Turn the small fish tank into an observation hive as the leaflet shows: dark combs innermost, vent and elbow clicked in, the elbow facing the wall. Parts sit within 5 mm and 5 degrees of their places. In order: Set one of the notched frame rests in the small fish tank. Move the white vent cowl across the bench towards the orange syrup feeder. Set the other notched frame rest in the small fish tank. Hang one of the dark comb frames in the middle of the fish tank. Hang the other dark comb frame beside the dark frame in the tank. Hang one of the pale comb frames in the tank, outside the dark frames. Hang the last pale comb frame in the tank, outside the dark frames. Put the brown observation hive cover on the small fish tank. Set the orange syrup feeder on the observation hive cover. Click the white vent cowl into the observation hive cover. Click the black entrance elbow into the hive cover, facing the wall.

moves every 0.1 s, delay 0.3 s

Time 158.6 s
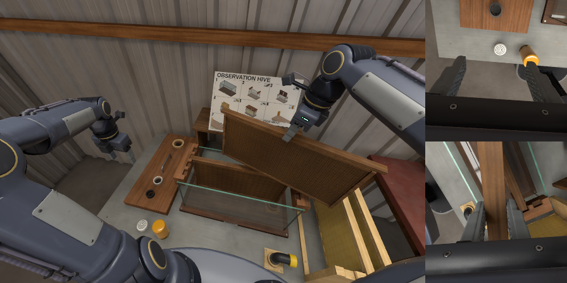C546 R552586343483598510550499586025e585541263 L413624349500600500597500476074e423538276

R460506509500486501500
R472505506501490501500
R486502502
hold
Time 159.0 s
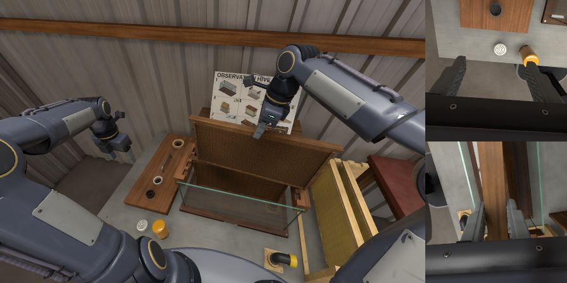C546 R532589348481598506528500596025e579544276 L413624349500600500597500476074e423538275

hold
hold
hold
hold
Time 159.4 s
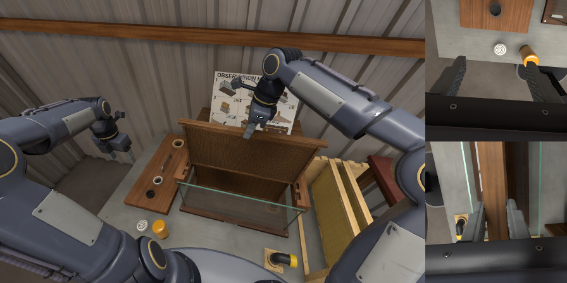C546 R528590349480598506524499597025e577545278 L413624349500600500597500476074e423538275

R501498498
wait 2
R502504497499499500500
R502511496
R502517497
R502519498
R502524498
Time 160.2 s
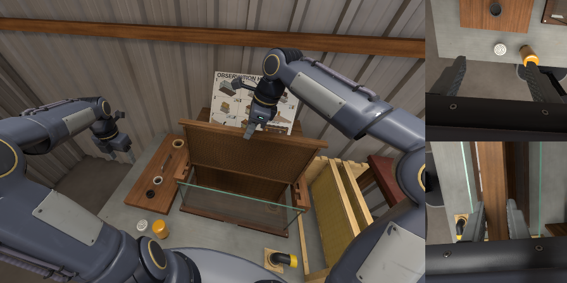C546 R528592349480598505524500597025e578545278 L413624349500600500597500476074e423538276

R501530498
R501538498
R501544498499500499500
R502549498
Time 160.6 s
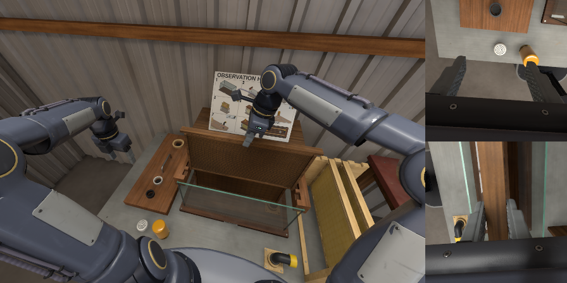C546 R528603349480598505524500597025e580546278 L413624349500600500597500476074e423538275

R502548498
R501547498
R501545498500500499500
R502538498
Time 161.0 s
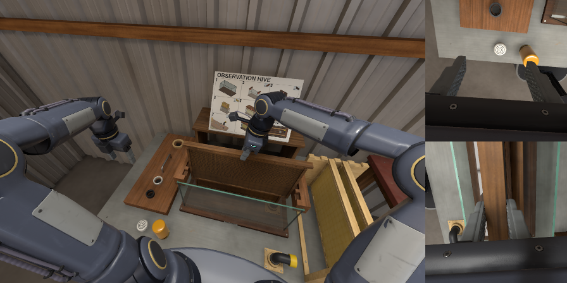C546 R529623349481598505524500597025e581549282 L413624349500600500597500476074e423538275

R501528498499499499500e502512514
R501521498
R500516498
R500511499
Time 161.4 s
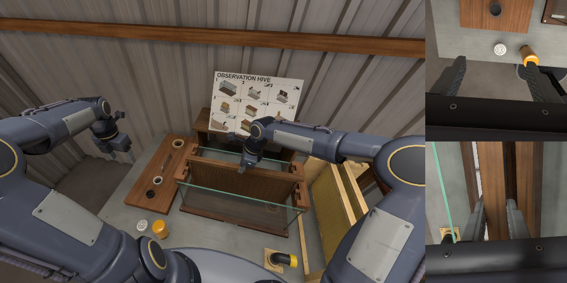C546 R529642349482598505524500597025e582554288 L413624349500600500597500476074e423538275

R499508499
R499506499
R500506498500500500500
R501506498
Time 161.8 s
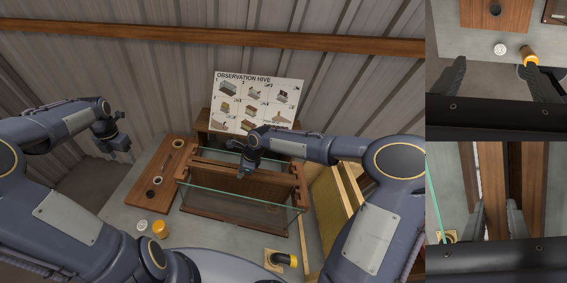C546 R529649349482598504523500597025e582556291 L413624349500600500597500476074e423538275

R501506498500499502500
R502504499
hold
hold
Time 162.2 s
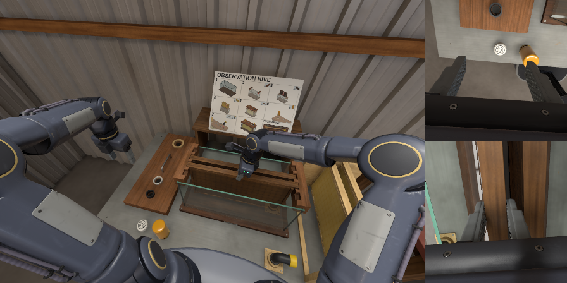C546 R528653348481598504524500597025e582557292 L413624349500600500597500476074e423538275

hold
R500500498500500500511
hold
hold
R500500498500500500500
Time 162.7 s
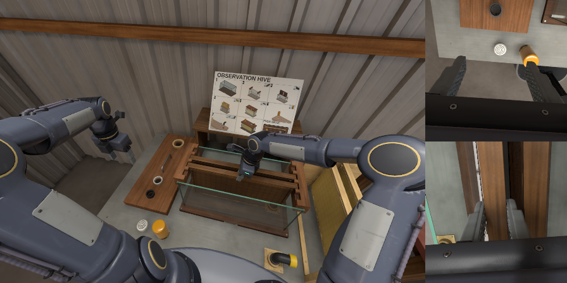C546 R529654349480598504523501597025e583558292 L413624349500600500597500476074e423538275

hold
hold
hold
hold
R501486499
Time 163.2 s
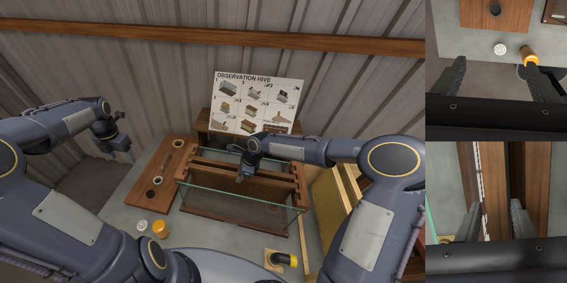C546 R528654348480598504523501597036e582558292 L413624349500600500597500476074e423538276

R502472499500501500518
R509464497500504500500
R519465494500508500500
R531469491500513500500
R540476488500516500500
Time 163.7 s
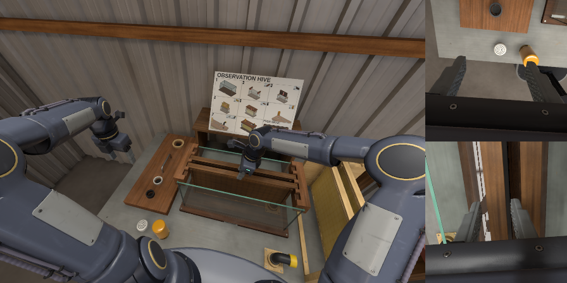C546 R530645348480598505526501597040e583554288 L413624349500600500597500476074e423538275

R545485487500518500500
R545491487500519500500
R545495488500519500500
R545497487500519500500
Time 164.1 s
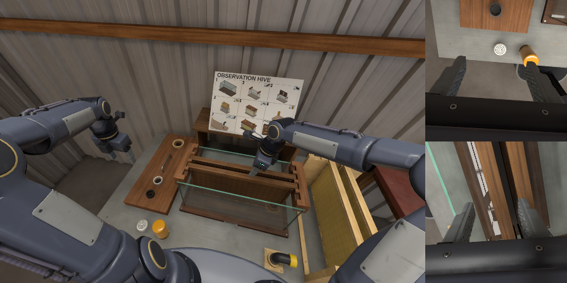C546 R545634344482598509547500589054e588547274 L413624349500600500597500476074e423538276

R545499487500519500500
R545500487500519500500
R545501487499519500500
R546500487500519500500
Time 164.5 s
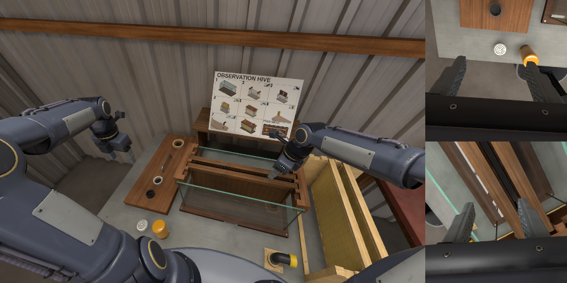C546 R564633339485598515570500572054e591543261 L413624349500600500597500476074e423538276

R544500487500518499500
R544500487500518499500
R544500487500519500500
R546500487500519500500
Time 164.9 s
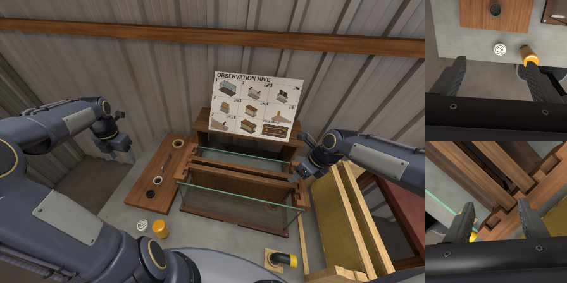C546 R584633334489598518587500549054e591541253 L413624349500600500597500476074e423538276

R545500487500519500500
R544499487500519500500
R546498487500519499500
R545499487500519499500
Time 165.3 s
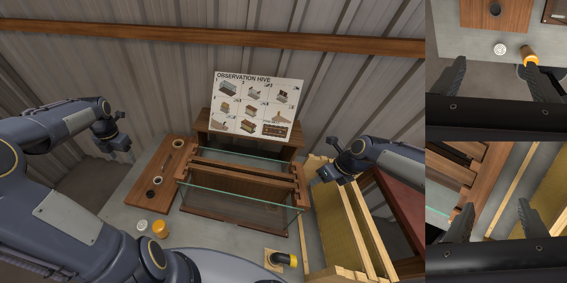C546 R603634329494598520597501523054e592541249 L413624349500600500597500476074e423538276

R544499487500518500500
R544499486500518500500
R537499488500516500500
R528499491500512500500
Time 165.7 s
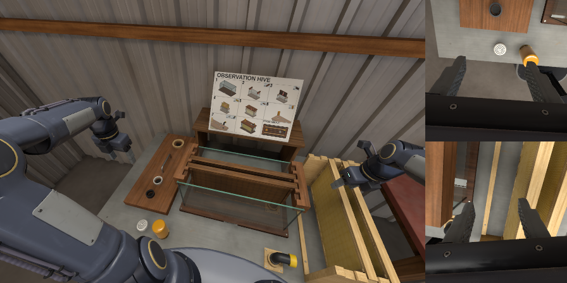C546 R623633324500598521600501495054e593541248 L413624349500600500597500476074e423538276

R516499494500507499500
hold
hold
hold
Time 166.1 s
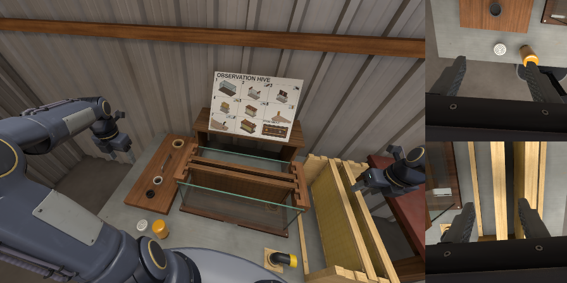C546 R635633320504598520597501477054e594542248 L413624349500600500597500476074e423538276

hold
hold
R499499500
R498499500
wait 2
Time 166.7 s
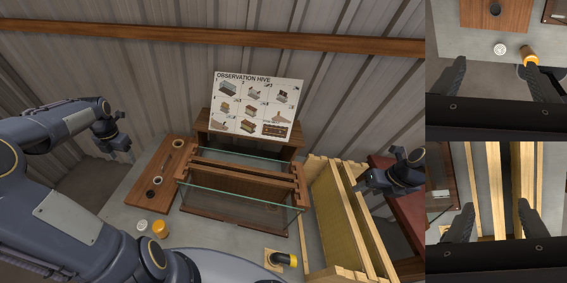C546 R635633320505598520597500476054e594542248 L413624349500600500597500476074e423538276

hold
R500510499
R500522499
R501533499
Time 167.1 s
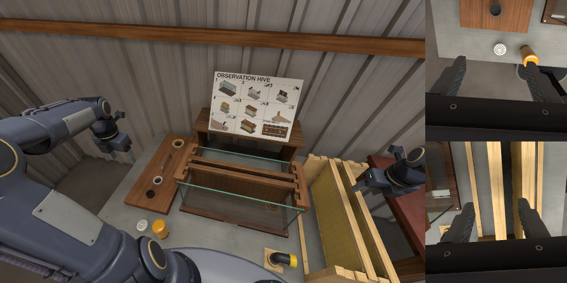C546 R635633320505598520597500477054e594542248 L413624349500600500597500476074e423538276

R501537500
R500535499
R499529499
R500524499
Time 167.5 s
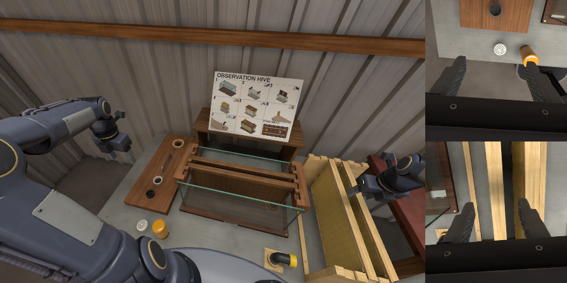C546 R635646320505598520597500476054e598545253 L413624349500600500597500476074e423538276

R500523499
R500521499
R500518499
R500511499
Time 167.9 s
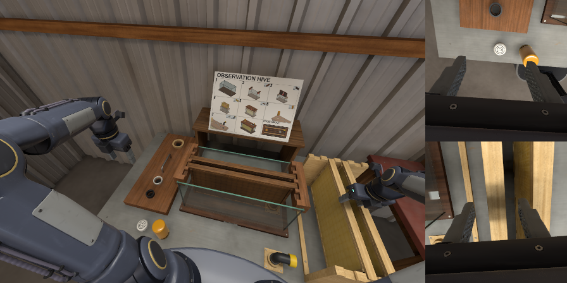C546 R635658320505598520597500476054e602549257 L413624349500600500597500476074e423538276

hold
hold
R499499499500500500460
R499499499500500500460
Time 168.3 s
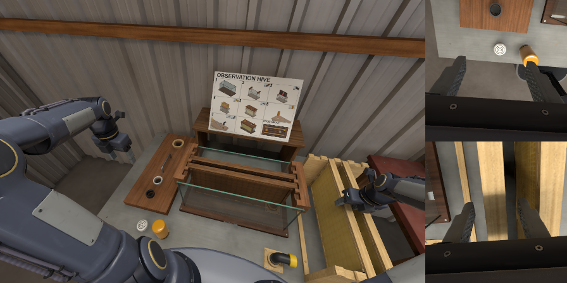C546 R635663320505598520597500476054e604551260 L413624349500600500597500476074e423538276

R500499499500500500460
hold
R500499499500500500460
R500499500500500500467
Re503502497
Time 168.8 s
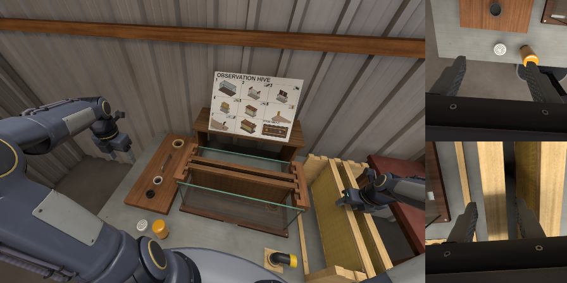C546 R635663320505598520597500476032e604551259 L413624349500600500597500476074e423538276

hold
R500499499
hold
hold
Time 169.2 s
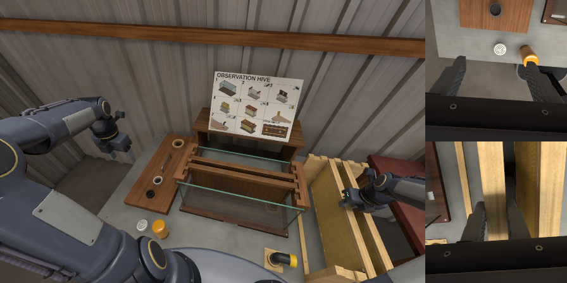C546 R635663320505598520597500476025e605551259 L413624349500600500597500476074e423538276

R500489499
R500477499
R499464500501500500500
R499456499
R500449499
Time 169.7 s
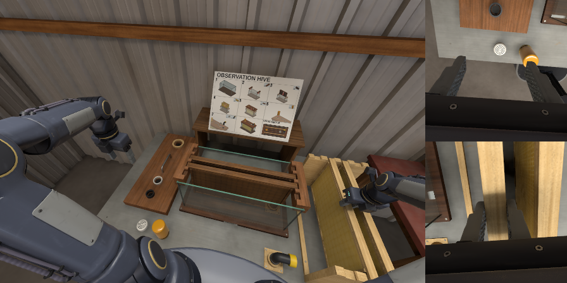C546 R635659320504598519597500476025e603550257 L413624349500600500597500476074e423538276

R500446499
R499446500
R500444500
R500445499
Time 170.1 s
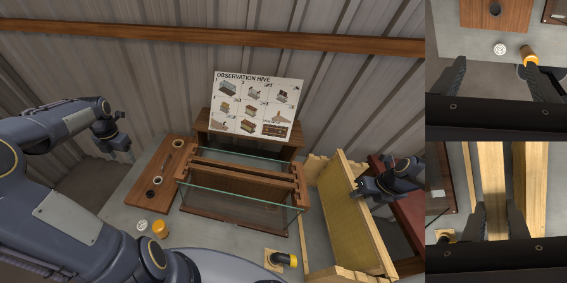C546 R635639320504598520597501476025e597544250 L413624349500600500597500476074e423538276

R500445499
R500445500
R498446501501499499500
R489451504501495499500
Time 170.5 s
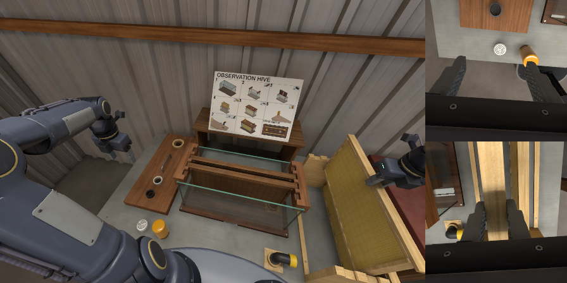C546 R635615320504598519597501476025e591540244 L413624349500600500597500476074e423538276

R477456509501490500500
R467465514501485500500
R461474517501483500500
R458482518501482500500
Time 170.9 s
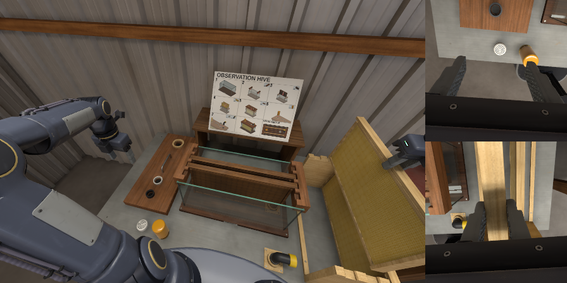C546 R630594322503598520599501484025e589539243 L413624349500600500597500476074e423538276

R459487518500481500500
R458491519500481500500
R459495520501482500500
R457497521501482500500
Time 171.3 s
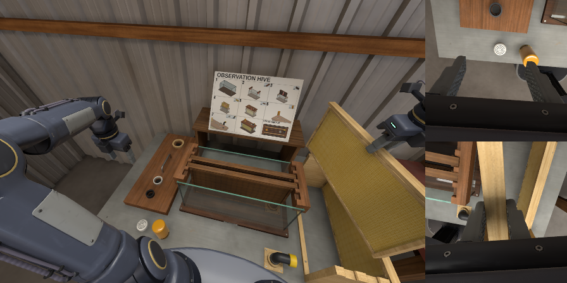C546 R613586330497598520599500511025e588539245 L413624349500600500597500476074e423538276

R458498521500482500500
R457498522500481501500
R457499522501481501500
R458500521501482500500
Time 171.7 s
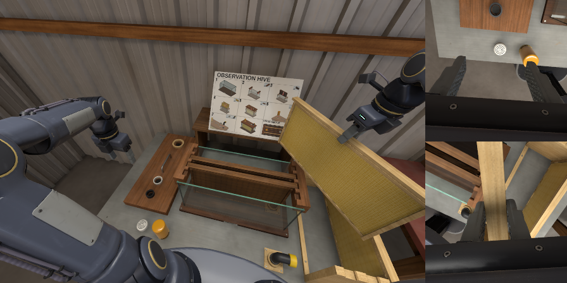C546 R595585339493598518593500538025e588540252 L413624349500600500597500476074e423538276

R458500521501482500500
R457499521500481500500
R458499521500482500500
R458500520500482500500
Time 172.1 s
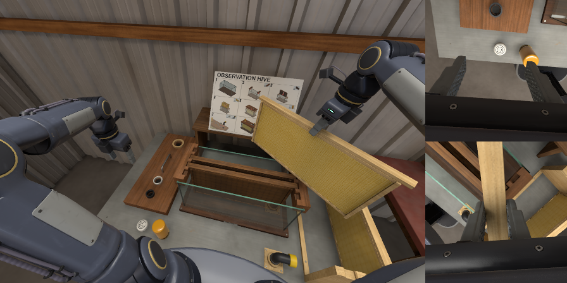C546 R577586349487598516578500562025e587542263 L413624349500600500597500476074e423538276

R458501520501482501500
R458502520501482500500
R459502520500482500500
R458504519500482500500
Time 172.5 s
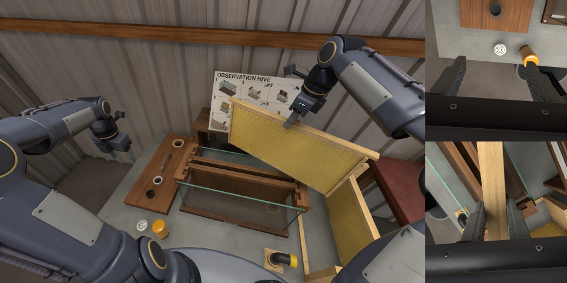C546 R559586359484598511558500582025e582546277 L413624349500600500597500476074e423538275

R460506518500483501500
R467506515501486501500
R475505511501489501500
R486503505501494501500
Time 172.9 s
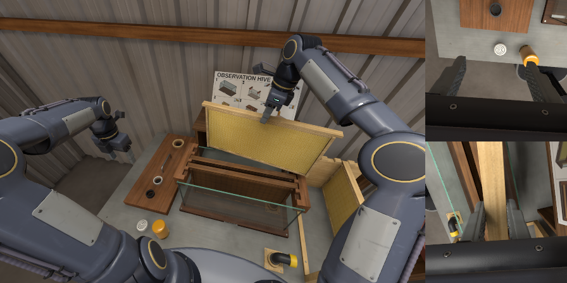C546 R541589368482598506534500594025e572553291 L413624349500600500597500476074e423538275

R496500500500498501500
hold
R502498498
hold
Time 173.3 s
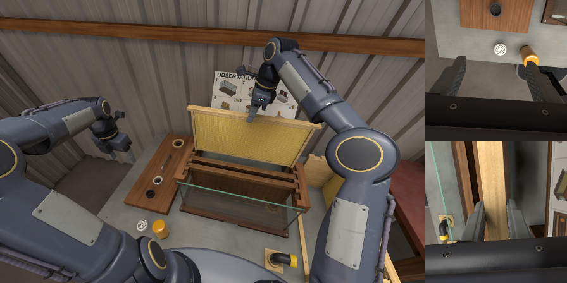C546 R534591371480598505524500597025e568556296 L413624349500600500597500476074e424538275

hold
hold
R502498498
hold
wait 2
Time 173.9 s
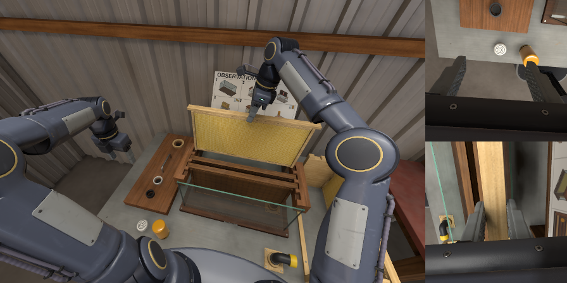C546 R534591371480598505524500597025e568556296 L413624349500600500597500476074e423538275

R501504498
R501511497500500499500
R501517497e510501500
R501520498e511502500
R501525499
